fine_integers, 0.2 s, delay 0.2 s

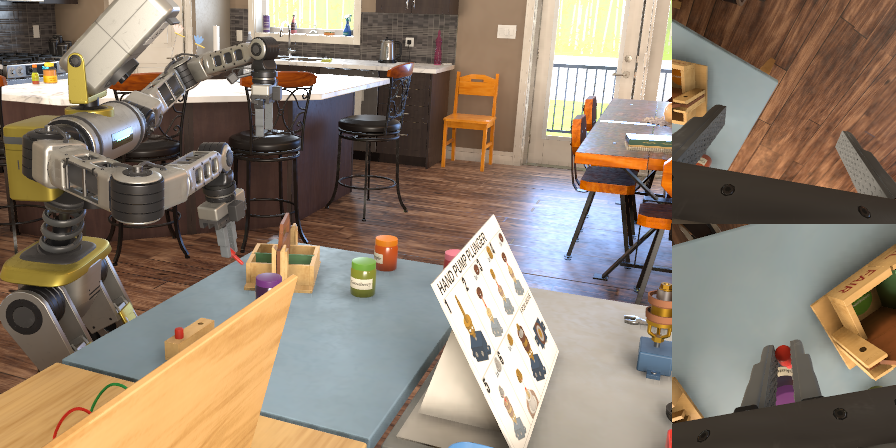R 366 -80 119, 9 16 -98, 32 93 18, 15. L 350 390 305, 0 0 -100, 0 100 0, 110. Base. Camera 744 -1573 629, -9 95 -28, 99 11 2
36574,-8047,11879,5145,30290,2640,1456,34975,39019,30450,-25,31410,11,11000,0,0,0

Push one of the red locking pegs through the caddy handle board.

33835,-2124,11800,2641,28027,1481,25,34977,39026,30451,-25,31406,0,11000,-27,1,-5
